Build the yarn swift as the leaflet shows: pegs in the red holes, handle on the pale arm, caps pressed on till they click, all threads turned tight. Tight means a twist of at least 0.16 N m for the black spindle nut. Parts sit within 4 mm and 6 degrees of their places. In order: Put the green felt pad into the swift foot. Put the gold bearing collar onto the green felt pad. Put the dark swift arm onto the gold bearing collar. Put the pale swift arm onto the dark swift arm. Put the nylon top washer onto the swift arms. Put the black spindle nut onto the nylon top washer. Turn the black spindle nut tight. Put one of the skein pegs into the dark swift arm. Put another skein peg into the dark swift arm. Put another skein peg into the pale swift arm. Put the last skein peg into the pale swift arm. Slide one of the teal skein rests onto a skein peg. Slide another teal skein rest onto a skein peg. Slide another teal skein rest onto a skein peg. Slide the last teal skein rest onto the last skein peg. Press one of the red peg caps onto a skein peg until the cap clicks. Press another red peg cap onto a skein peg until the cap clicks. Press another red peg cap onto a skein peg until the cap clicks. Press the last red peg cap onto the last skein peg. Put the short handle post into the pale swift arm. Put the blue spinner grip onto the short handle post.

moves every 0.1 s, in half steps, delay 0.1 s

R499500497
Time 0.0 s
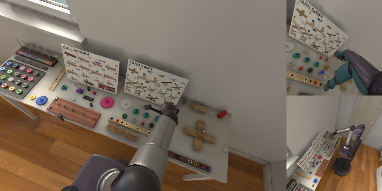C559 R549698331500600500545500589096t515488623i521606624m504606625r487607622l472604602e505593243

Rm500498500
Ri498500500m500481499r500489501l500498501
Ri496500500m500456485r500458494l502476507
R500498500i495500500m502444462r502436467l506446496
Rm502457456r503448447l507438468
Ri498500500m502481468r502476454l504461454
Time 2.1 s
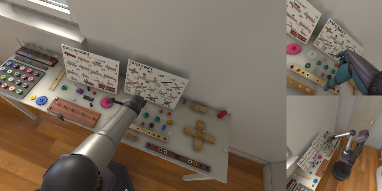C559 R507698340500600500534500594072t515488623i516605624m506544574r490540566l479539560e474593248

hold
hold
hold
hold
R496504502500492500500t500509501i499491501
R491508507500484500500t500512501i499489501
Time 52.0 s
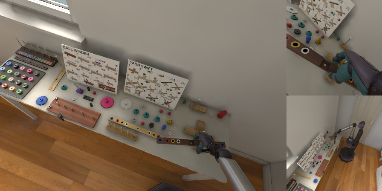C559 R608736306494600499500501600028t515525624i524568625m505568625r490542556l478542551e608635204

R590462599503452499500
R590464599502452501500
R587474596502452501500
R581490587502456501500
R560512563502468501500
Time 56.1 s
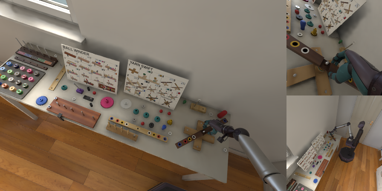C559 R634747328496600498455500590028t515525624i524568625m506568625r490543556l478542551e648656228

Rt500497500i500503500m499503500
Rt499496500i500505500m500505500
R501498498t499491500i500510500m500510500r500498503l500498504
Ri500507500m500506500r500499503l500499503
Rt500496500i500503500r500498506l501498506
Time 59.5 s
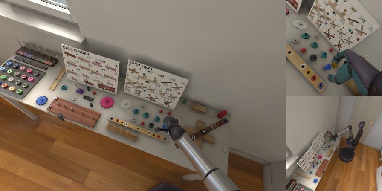C559 R557741329499600499510501599044t515517624i524576626m506577625r490540566l479539559e586642232

R355526498503530499500
R363538496503528499500
R394552495501522498500
R430560496501514498500
R467550497
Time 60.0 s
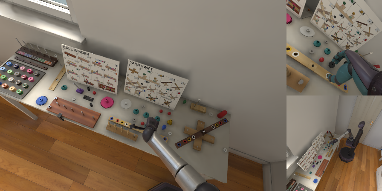C559 R529747329500600500530500595044t515517624i524576626m506577625r490540566l479539559e566651237

R488532497
hold
hold
hold
hold
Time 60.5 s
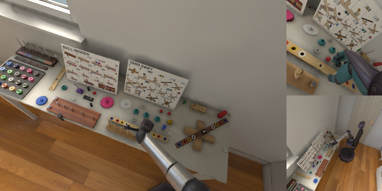C559 R525753329500600500533500594044t515517624i524576626m506577625r490540566l479539559e561655239

R502500497
R500508493
R497520489
R497534489
R498542492
R499540495
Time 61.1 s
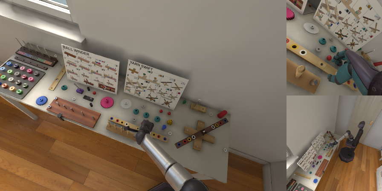C559 R525756328500600500533500594044t515517624i524576626m506577625r490540566l479539559e559656239

R499532495
R499520490
R498508487
R497502482
R495500481
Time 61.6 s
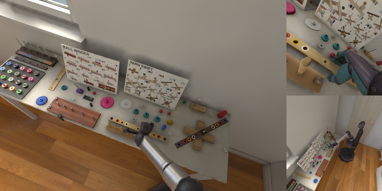C559 R524762327500600500533500594045t515517624i524577626m506577625r490540566l479539559e557658240

R497502489
R501502498
R502508504
R503510502
R502508501
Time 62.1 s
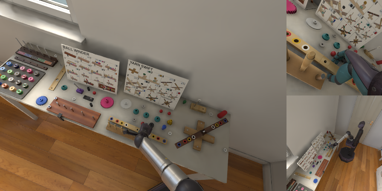C559 R524763326500600500533500594044t515517624i524577626m506577625r490540566l479539559e556658239

R501504498
hold
Rt500505500i500494500m500495500
hold
Rt500505500i500494500m500495500
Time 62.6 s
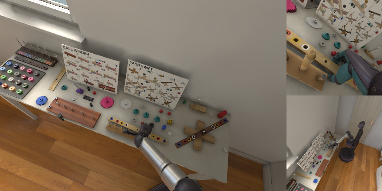C559 R524764326500600500533500594043t515518624i524575626m506576625r490540566l479539559e556658240

Rt500504500i500500499m500495500
Rt500504500m500495500
Rt500504500i500502500m500495500
Rt500505499i500497500m500497499
Rt501519495i499490498m500490496r500500498l500500498
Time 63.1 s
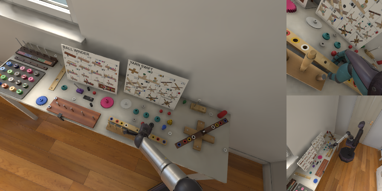C559 R524764326500600500533500594033t515523625i524573625m506569626r490540566l479539559e556658240

Rt503531489i498483496m500484493r500500497
Rt504535486i498483495m499482492l501500497
Rt504535486i498483495m499481492r500500497
Rr500500497l501501498
Rl500500498
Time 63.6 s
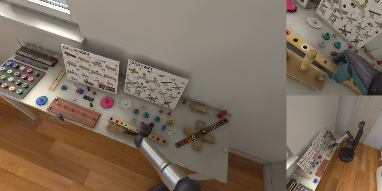C559 R524765326500600500533500594028t515526624i524569625m506569625r490540563l479539556e556658240

Ri498483495r500500497l500500498
hold
Rr500501497l500501498
hold
R501496498
R501488498r500501498l500501498
R501476498501502503500
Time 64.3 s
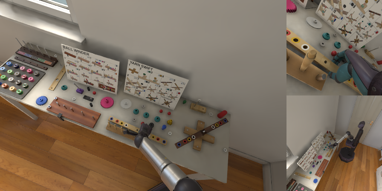C559 R524764326500600500533500594028t515526624i523569625m506569625r490541558l479541553e556658240

R504456498503502506500
R504436498505500512500t503534486r500501499e537468485
R504412498
R504392498502500508500
R513376498502504504500r499502499
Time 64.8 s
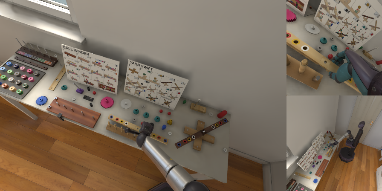C559 R524754326495600502533500594028t515526624i523570625m506568625r490542556l478541551e560654237

R528368496501506503500
R561382494502512501500
R593404492500518500500
R620440490500524500500
R637468488500526500500
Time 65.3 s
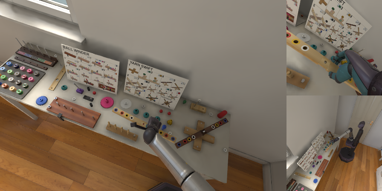C559 R534732326494600503540500592028t515526624i523570625m506568625r490543556l478541551e571645230

R645488486500528500500
R649496488500530500500
R647500487500530500500
R649502488500530500500
R650502486500530500500
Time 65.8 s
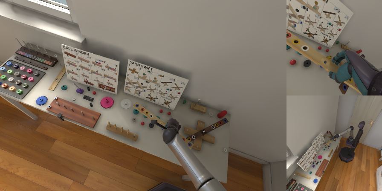C559 R562730324495600504557500582028t515526624i523570625m506569625r490543556l478541551e581640223

R650502486500530500500
R650502486500530500500
R649502488500530500500
R649502488500530500500
R649502488500530500500
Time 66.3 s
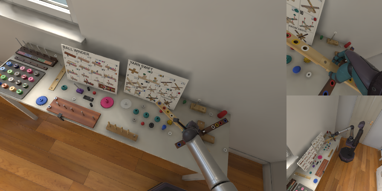C559 R592731322496600504573500569028t515526624i523570625m506568625r490543556l478541551e587638220

R649502488500530500500
R650502486500530500500
R647502487501530498500
R640506487501528498500
R616510489501522498500
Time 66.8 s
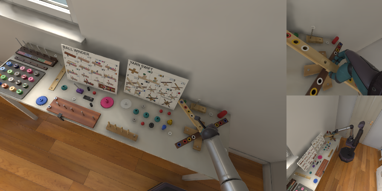C559 R621732320497600505585500552028t515526624i523570625m506568625r490543556l478541551e591638222

R585516490500516500500
R551512493502510501500
hold
hold
hold
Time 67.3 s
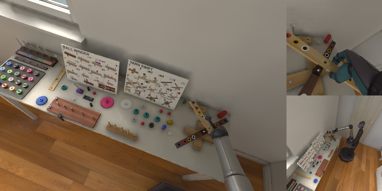C559 R635734319497600506590500544028t515526624i523570625m506568625r490543556l478541551e593639226

hold
hold
R493502496499498497500
R484508491498498496500
R475512487495496497500
R473514486495496497500
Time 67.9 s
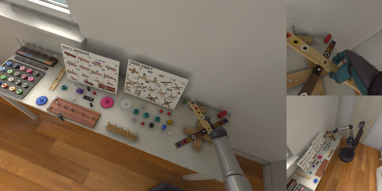C559 R634735318498600505589499545028t515526624i523570625m506568625r490543556l478541551e592639226

R481520489
R488528493t502534486
R496530495
R499528497
R504526498500500500500
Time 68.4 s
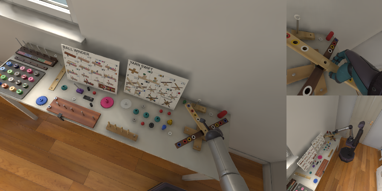C559 R631740317499600503589499546028t514526624i523569625m506569625r490543556l478541551e590640227

R504524498
R504522498
R503520499
R503514499
hold
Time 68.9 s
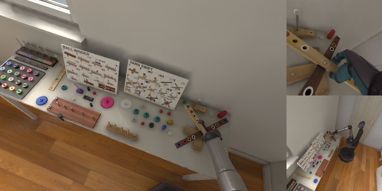C559 R631745317499600502589499546028t514526624i523569625m506569625r490543556l478541551e589641231

R505502499
hold
R504500498500498500500
R502502497
R502504497502498501500
